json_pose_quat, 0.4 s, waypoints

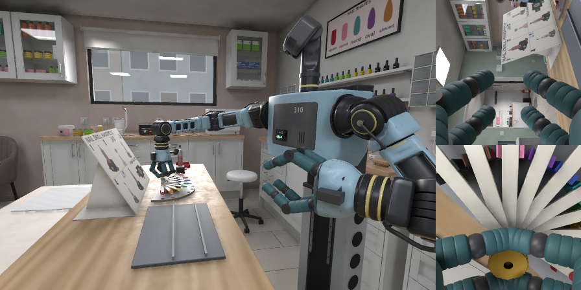R 462 -401 52, 0 0 -100, -44 90 0, 0, tips 19 -3 107, 19 3 108, -19 3 107, -19 -3 108. L 392 262 228, 34 -94 0, 0 0 -100, 24, tips 19 20 131, 19 -20 131, -19 -20 131, -19 20 131. Base. Camera 658 582 336, -42 -90 -13, -91 42 1
{"right": {"position": [0.462, -0.401, 0.052], "rotation": [0.001, 0.224, -0.975, 0.000], "gripper": 0.000, "thumb": [0.019, -0.003, 0.107], "index": [0.019, 0.003, 0.108], "middle": [-0.019, 0.003, 0.107], "ring": [-0.019, -0.003, 0.108]}, "left": {"position": [0.392, 0.262, 0.228], "rotation": [0.121, -0.120, 0.696, -0.698], "gripper": 0.024, "thumb": [0.019, 0.020, 0.131], "index": [0.019, -0.020, 0.131], "middle": [-0.019, -0.020, 0.131], "ring": [-0.019, 0.020, 0.131]}, "base": [0.000, 0.000, 0.000]}

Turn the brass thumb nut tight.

{"right": {"position": [0.462, -0.402, 0.052], "rotation": [0.002, -0.312, -0.950, 0.000], "thumb": [0.019, 0.002, 0.104], "index": [0.019, -0.004, 0.102], "middle": [-0.019, -0.004, 0.102], "ring": [-0.019, 0.005, 0.102]}, "left": {"position": [0.392, 0.263, 0.228], "middle": [-0.019, -0.019, 0.131]}}
